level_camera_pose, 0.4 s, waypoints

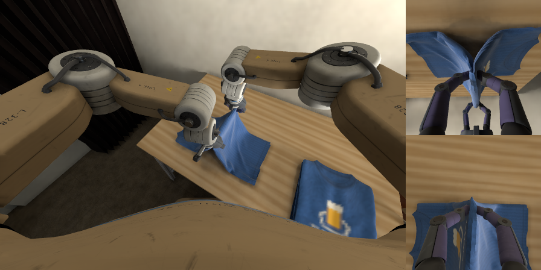R 157 485 455, 24 88 40, 85 0 -52, 3, tips 0 -12 144, 0 7 144. L 47 483 271, 22 91 36, -85 0 52, 3, tips 0 11 144, 0 -8 144. Base. Head 0 57. Camera 646, 0 84 54, 100 0 0
R539621364524588540585500448003t500500500i500500500 L512621318522591536415500552003t500500500i500500500 B500500500 E500500

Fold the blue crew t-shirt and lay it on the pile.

R539613364524588540585500448000t500520490i500473484 L512612318522591536415500552000t500480490i500528483
